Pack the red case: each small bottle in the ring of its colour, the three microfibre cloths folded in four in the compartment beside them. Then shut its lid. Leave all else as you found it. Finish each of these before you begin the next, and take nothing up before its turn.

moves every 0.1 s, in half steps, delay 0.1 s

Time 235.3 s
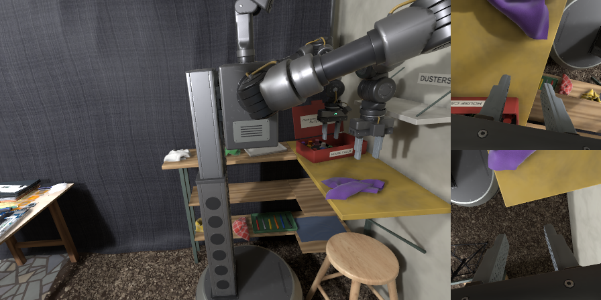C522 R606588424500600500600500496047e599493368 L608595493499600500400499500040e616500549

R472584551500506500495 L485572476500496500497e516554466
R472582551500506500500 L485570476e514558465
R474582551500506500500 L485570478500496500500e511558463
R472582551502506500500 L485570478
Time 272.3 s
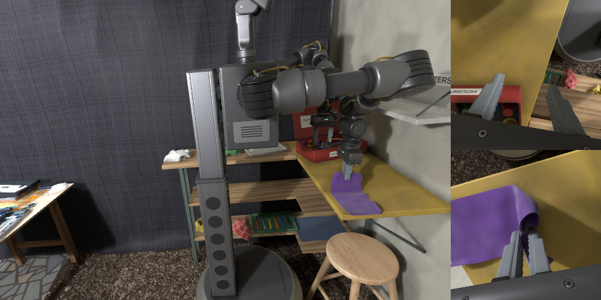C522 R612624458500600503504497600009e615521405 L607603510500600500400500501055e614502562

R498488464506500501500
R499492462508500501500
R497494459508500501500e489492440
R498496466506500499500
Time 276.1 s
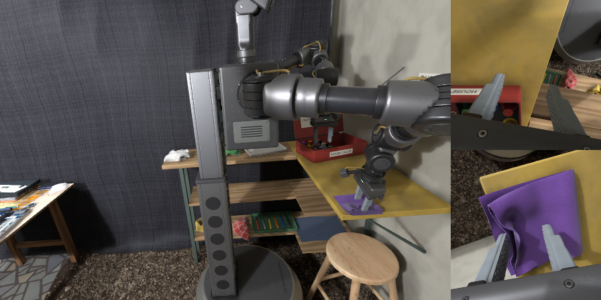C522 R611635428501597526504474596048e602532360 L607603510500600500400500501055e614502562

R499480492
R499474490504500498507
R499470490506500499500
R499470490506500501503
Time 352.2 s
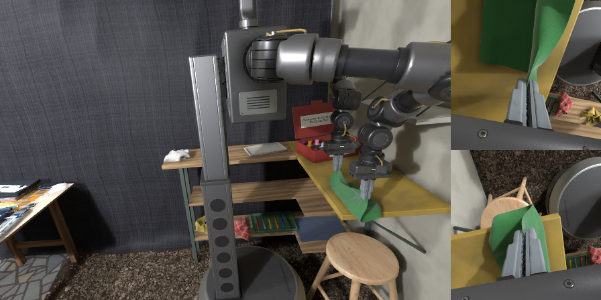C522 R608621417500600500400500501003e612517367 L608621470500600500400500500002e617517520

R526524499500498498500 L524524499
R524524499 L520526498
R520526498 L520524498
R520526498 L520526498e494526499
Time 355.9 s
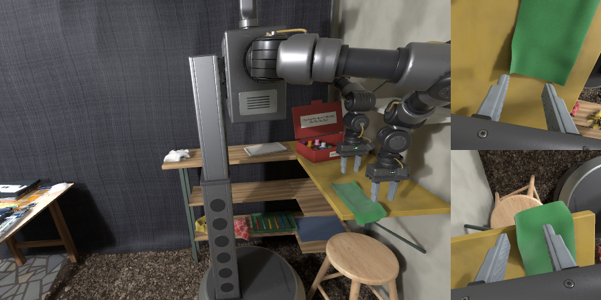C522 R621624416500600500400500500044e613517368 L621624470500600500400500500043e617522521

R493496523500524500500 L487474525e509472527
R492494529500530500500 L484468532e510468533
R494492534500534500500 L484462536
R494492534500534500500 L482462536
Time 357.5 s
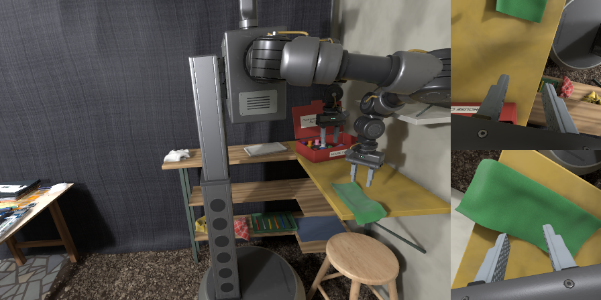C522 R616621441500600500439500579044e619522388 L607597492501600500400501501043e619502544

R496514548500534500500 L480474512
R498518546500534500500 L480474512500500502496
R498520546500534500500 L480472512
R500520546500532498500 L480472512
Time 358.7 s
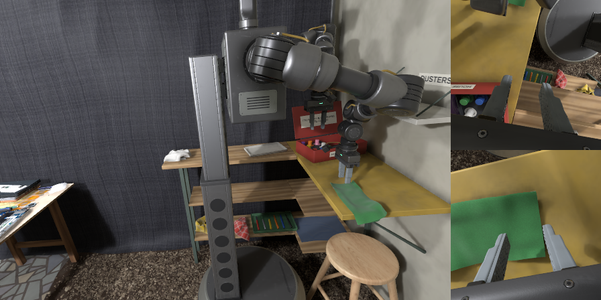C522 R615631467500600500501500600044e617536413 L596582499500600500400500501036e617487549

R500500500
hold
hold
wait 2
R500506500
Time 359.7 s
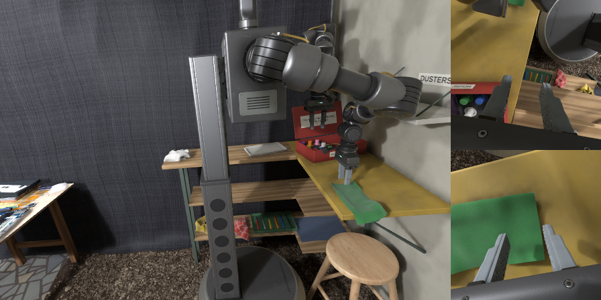C522 R615634468500600500501500600044e617538414 L596582499500600500400500501036e617486549

R500522502
R500518500
R500512500
R500508500
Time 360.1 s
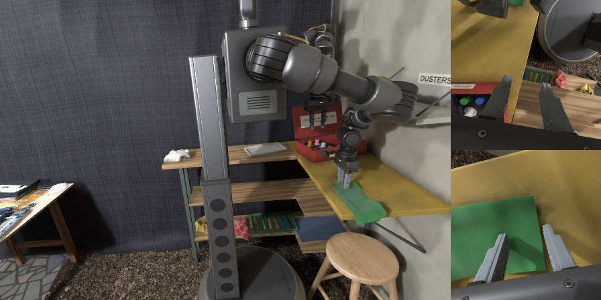C522 R615638468500600500500500600044e615541415 L596582499500600500400500501036e617486549

R500506502
hold
hold
hold
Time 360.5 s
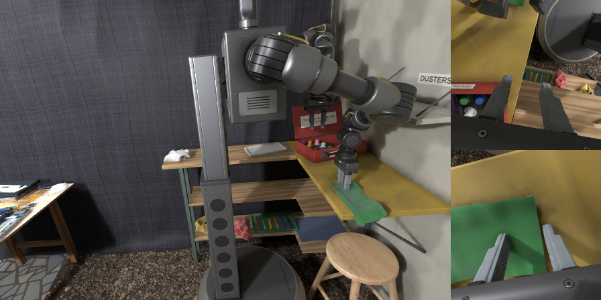C522 R615640468500600500501500600044e615541415 L595581499500600500400500501036e617486549

L500500500
R498502500500500500493
hold
hold
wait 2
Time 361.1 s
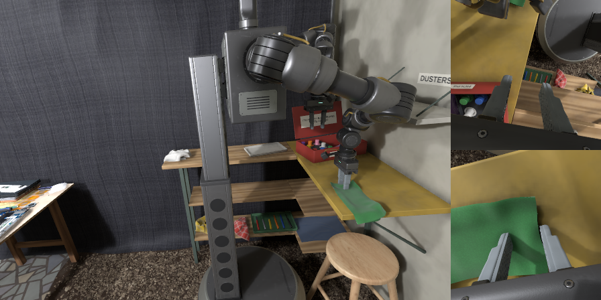C522 R615640468500600499501501600037e615541415 L595582499500600500400500501036e617486549

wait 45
R500502500502500500491
hold
hold
hold
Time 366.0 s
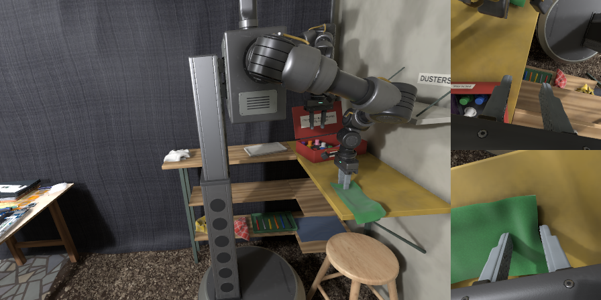C522 R615640468500600500500500600029e615541415 L595581499500600500400500501036e617486549

hold
hold
R500502502500500500493
hold
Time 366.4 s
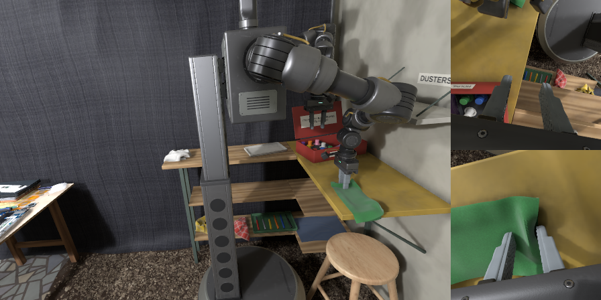C522 R615640468500600500501500600022e615541415 L595581499500600500400500501036e617486549

hold
hold
R498502500500502500492
hold
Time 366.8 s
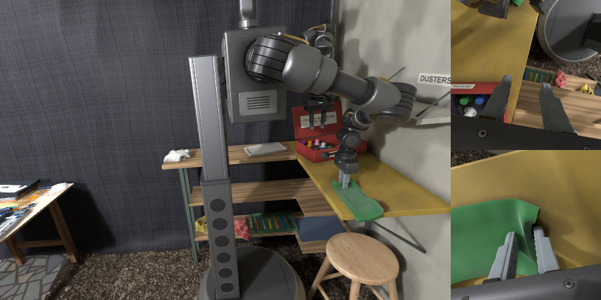C522 R615640468500600499501501600015e615541415 L595581499500600500400500501036e617486549

hold
hold
R500502500502500500494
hold
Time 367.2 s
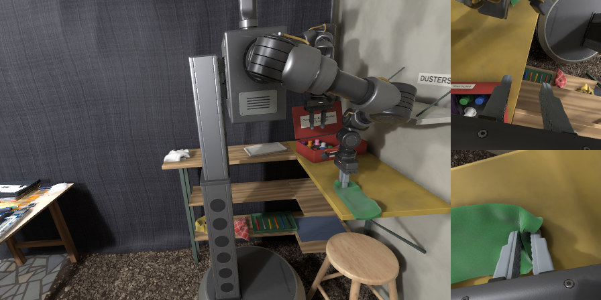C522 R615639468500600499501501600008e615541415 L595582499500600500400500501036e617486549

hold
hold
R500502500500500502495
hold
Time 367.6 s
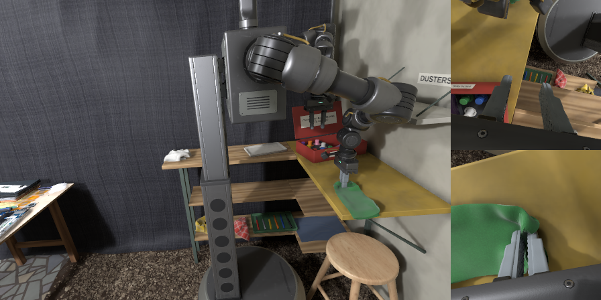C522 R615639468500600500501500600004e615542415 L595581499500600500400500501036e617486549

hold
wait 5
R498498498
R498492496
R499482494500500500500
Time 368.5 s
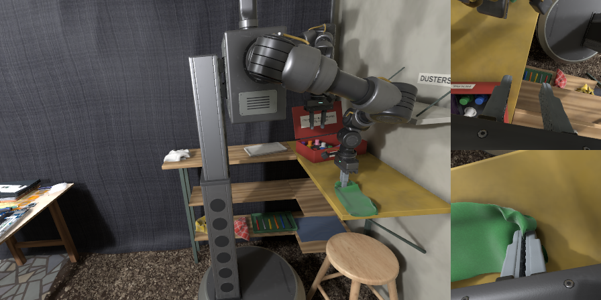C522 R615639468500600500501500600003e615541415 L595582499500600500400500501036e617486549

R501476492
R501472492
R499474492
R499478494
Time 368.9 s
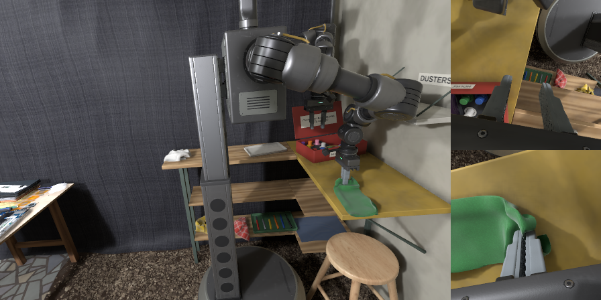C522 R615634467500600500501500600003e616539413 L595581499500600500400500501036e617486549

R500484496
R500490498
hold
hold
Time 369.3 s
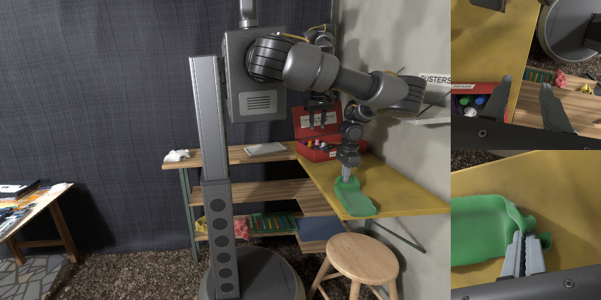C522 R615631466500600500501500600003e617537411 L596582499500600500400500501036e617486549

R499494494
R500486486502500500500
R501476476504500498500
R500470468506500499500
R498470466506500501500
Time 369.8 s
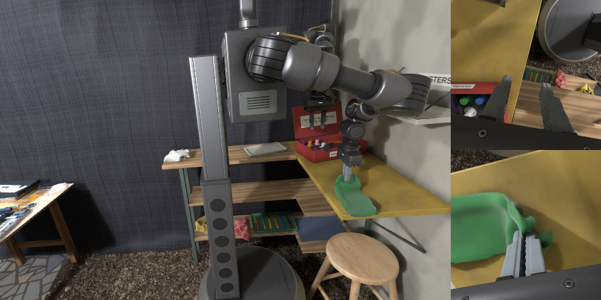C522 R615629463500600501501499600003e618535407 L596582499500600500400500501036e617486549

R498472464506500501500e502478446
R499478462506500501500e501478444
R499482458508500501500
R499488456508500501500
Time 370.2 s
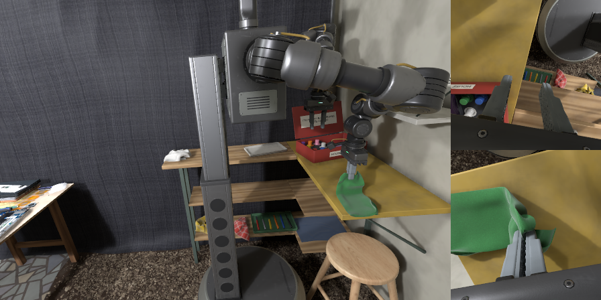C522 R615623456501600506501494600003e618531396 L596582499500600500400500501036e617486549

R500494454508500501500
R500500454508500501500
R499504456508500501500
R499510460508500499500
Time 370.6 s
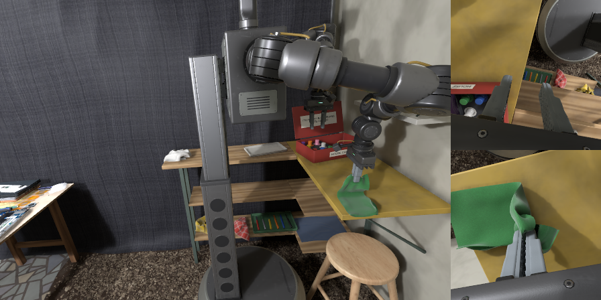C522 R615622446500599511501489599003e616530383 L596581499500600500400500501036e617486549

R499514460508500499500
R499516460508500499500
R499516462508500499500
R500516470508500501500
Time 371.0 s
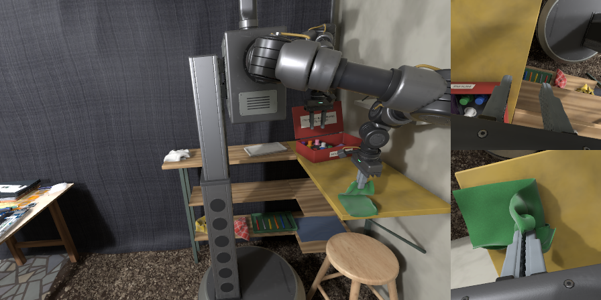C522 R615624438500599517501483599003e611531371 L596582499500600500400500501036e617486549

R501512478506500501500
R499506488
hold
R500500500
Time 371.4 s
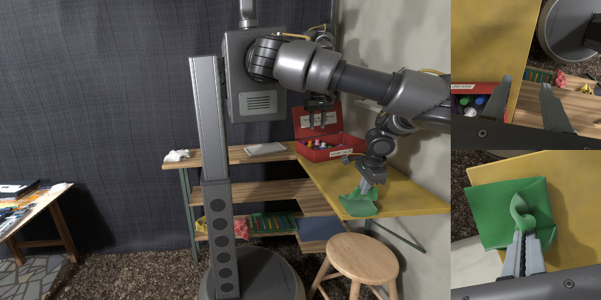C522 R615627433500598521501479598003e607533364 L596581499500600500400500501036e617486549

hold
hold
R498504498508500499500
R499508494516500500500
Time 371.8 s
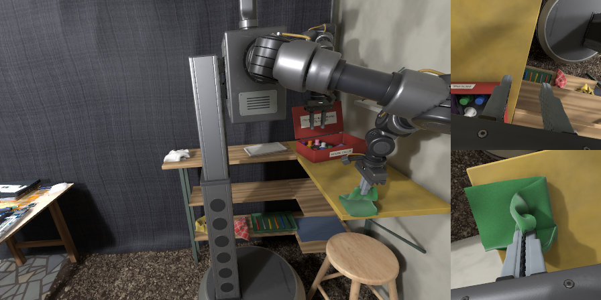C522 R615627433500598521501479598003e607533364 L596582499500600500400500501036e617486549

R499514490526500501500
R500516486532500500500
R500518484536500498500
R500518484538500499500
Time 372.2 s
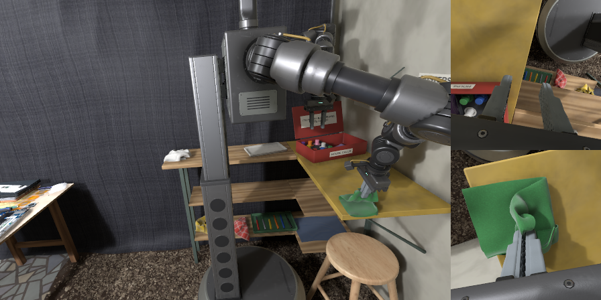C522 R615629432500594535501465594003e599536354 L596582499500600500400500501036e617486549

R500516486538502499500
R500516486536502498500
R500516486536500498500e459518473
R502514486534500500500
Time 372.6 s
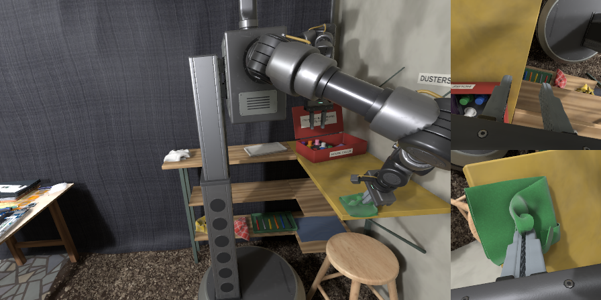C522 R615633429500582558501442582003e588541344 L595581499500600500400500501036e617486549

R501510488528500499500
R499508492520502498500
R498504496512500499500
hold
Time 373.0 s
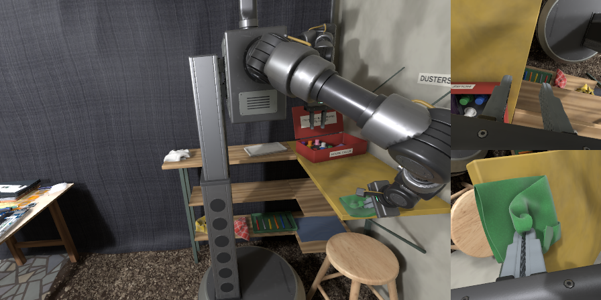C522 R615635426501569573501427569003e582544341 L596582499500600500400500501036e617486549

R500500500500500500500
hold
hold
R498500498
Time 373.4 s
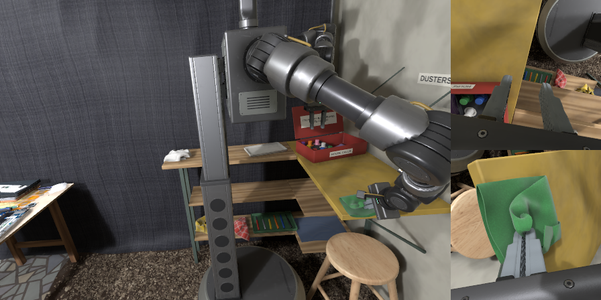C522 R615635426501567574500426567003e582545341 L596582499500600500400500501036e617486549

R495500495502500500500
R491500491
R491500489504500500500
R489500489
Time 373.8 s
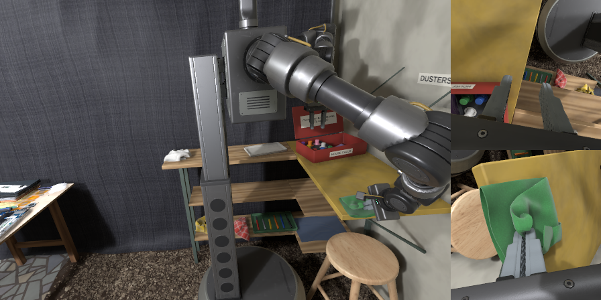C522 R614635425501567575501425567003e581545340 L596582499500600500400500501036e617486549

R489500489504500500500
R491500491
R495500493
R496500498
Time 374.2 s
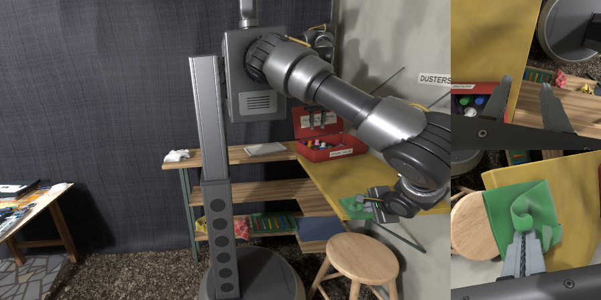C522 R612635422501565576501424565003e579545338 L595582499500600500400500501036e617486549

hold
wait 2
R500498502502500500510
R500494504502500500513
R499494506
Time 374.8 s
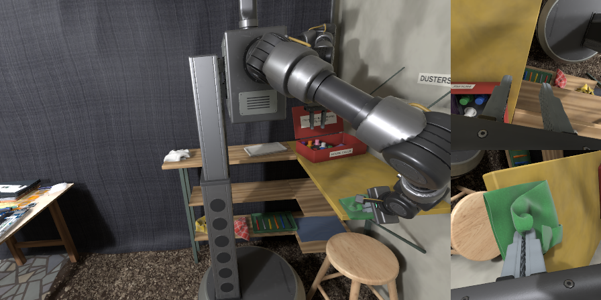C522 R612635422500565576501424565003e578545338 L596582499500600500400500501036e617486549

R501494506500500498510
R501494506
R499492506500500500500
hold
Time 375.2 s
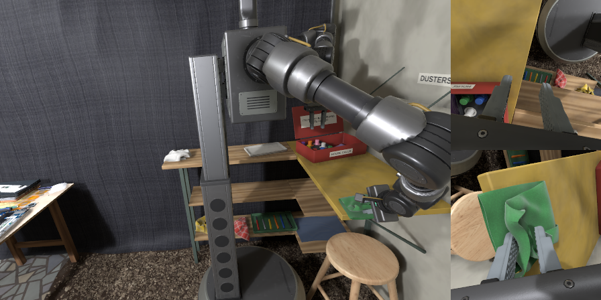C522 R612634424501564577500423564024e578544338 L596582499500600500400500501036e617486549

hold
hold
R501496494
R501490490500500500505
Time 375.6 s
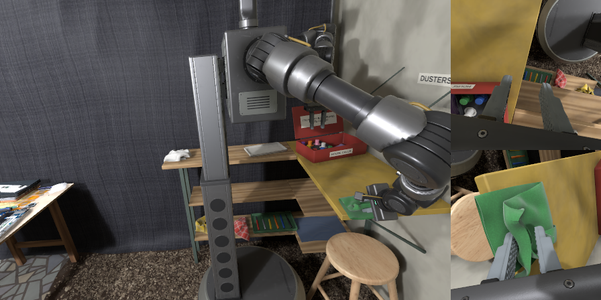C522 R612633424501564577501423564024e578544338 L596582499500600500400500501036e617486549

R500482484
R498478482500500500508
R499476478
R501478478
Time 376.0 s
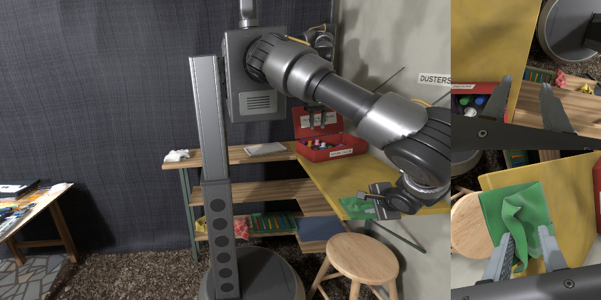C522 R612630421501564577501423564032e577542336 L596582499500600500400500501036e617486549

R500482482
R499486488
R499492494
R500496498500500500503
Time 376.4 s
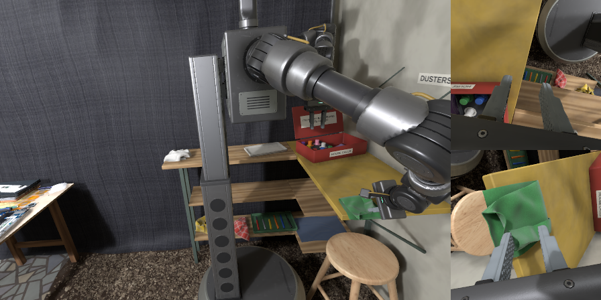C522 R612627417501564577501423564032e575538333 L596582499500600500400500501036e617486549

hold
R500500500
hold
hold
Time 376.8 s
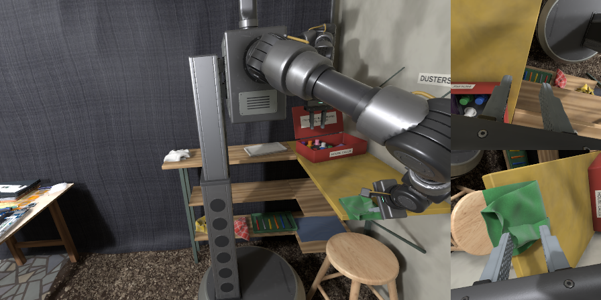C522 R612626417501564577501423564035e575538333 L596582499500600500400500501036e617486549

hold
R500498502496506502500
R502496502492512503500
R504494502487520505500
R504492502485526506500
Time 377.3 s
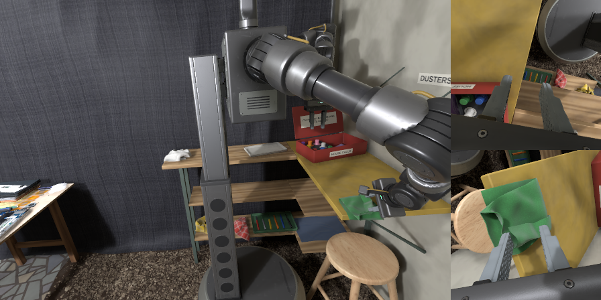C522 R612626417504567574505426567035e574538332 L596582499500600500400500501036e617486549

R503490504483530508500
R503490504481530508500
R503492504481530508500
R503492504483530508500
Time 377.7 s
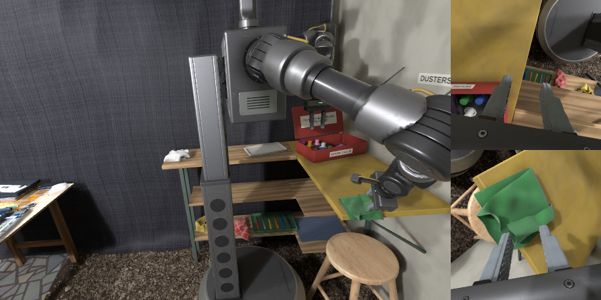C522 R613624418515576563524436573035e573536331 L595582499500600500400500501036e617486549

R503490504483530508500
R503490504481530508500
R502492504481530508500e530494516
R502492504481530508500
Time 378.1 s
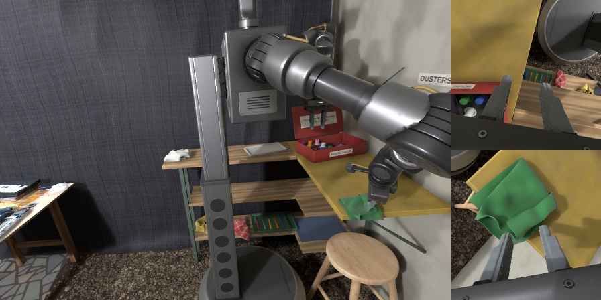C522 R613622419522584549543447573035e575536332 L595582499500600500400500501036e617486549

R502492502481530508500
R502492504483530508500
R502494504483530508500
R502498502485530510500
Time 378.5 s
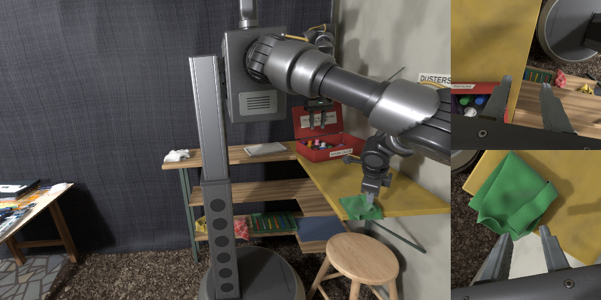C522 R614621419526591533561458567035e583535337 L596582499500600500400500501036e617486549

R504498502488530513500
R502500502490532515500
R500502504492532515500
R500502504492532515500
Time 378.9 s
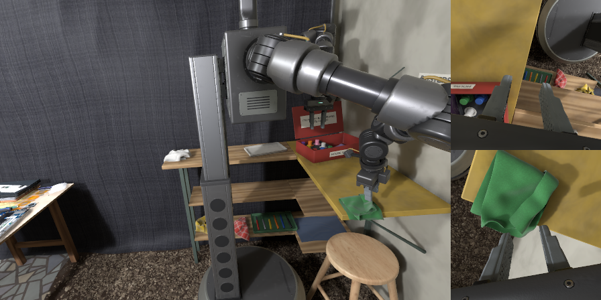C522 R614621420524595520577469555035e593534345 L596582499500600500400500501036e617486549

R500504504494532515500
R502504504494532515500
R500504504494532515500
R500504504492532515500
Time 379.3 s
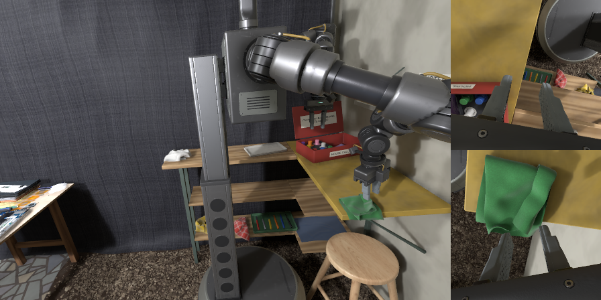C522 R614621420517598512591480537035e600534353 L595582499500600500400500501036e617486549

R499504506492532515500
R501504506494532515500e527490540
R499504506494532515500e528482536
R499504506494532515500e528476534
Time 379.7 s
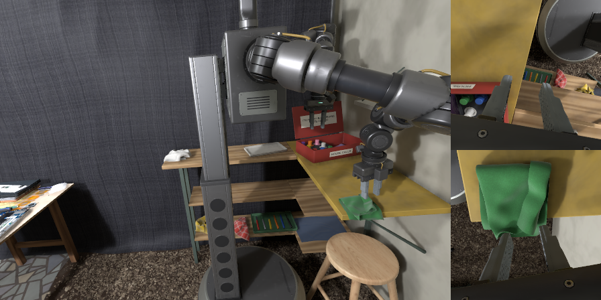C522 R614622421508600504598491516035e605533361 L596581499500600500400500501036e617486549

R500502504494526513500
R500500502497518510500e515484522
R498500502497510506500
hold
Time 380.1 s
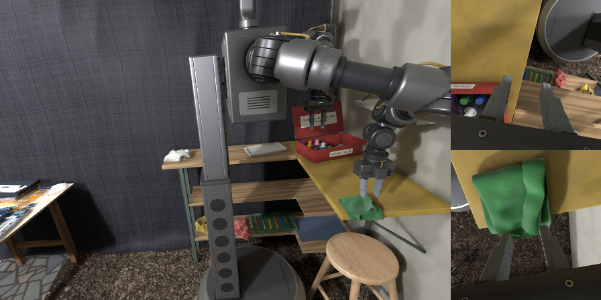C522 R614623422500600500600500500035e610529367 L596582499500600500400500501036e617486549

hold
hold
R502502498502494496500
R502502496505486493500
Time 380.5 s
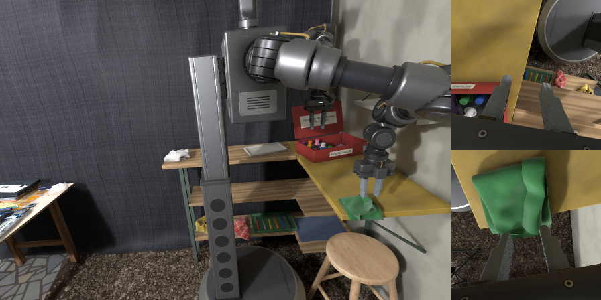C522 R614623422500600500600500499035e610529368 L595582499500600500400500501036e617486549

R503504492505478489500
R505504489506472487500
R505504489508470485500
R506504487508470483500
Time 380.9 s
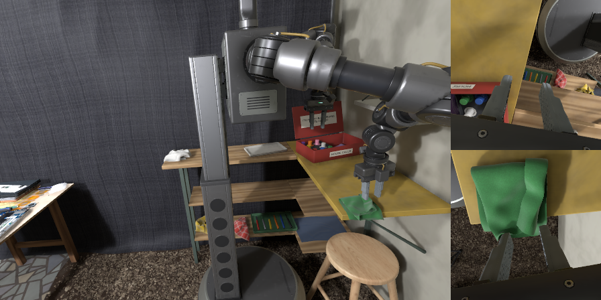C522 R615624421508600504599492515035e608529363 L595582499500600500400500501036e617486549

R503506488508470483500
R503506488508470485500
R503504488510470485500
R505504491510468485500
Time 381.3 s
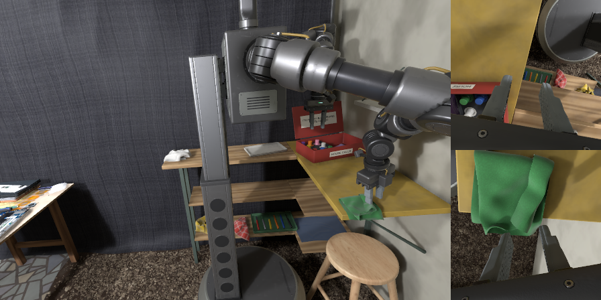C522 R616625418517598513592480535035e602531354 L596582499500600500400500501036e617486549

R505504491510468483500e459502455
R503504490508470483500
R503502488508470483500
R503502490508470485500
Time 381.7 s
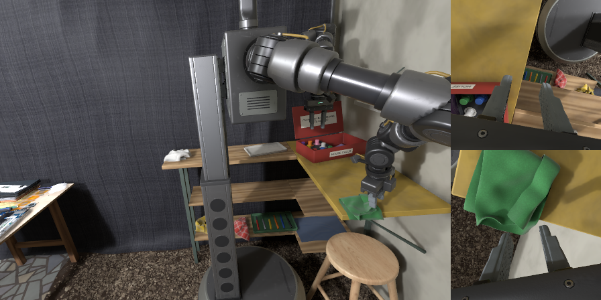C522 R617626416524594523579468552035e594532345 L596582499500600500400500501036e617486549

R503504490510470485500
R503504492510468483500
R503506490508468483500
R503506490508470483500
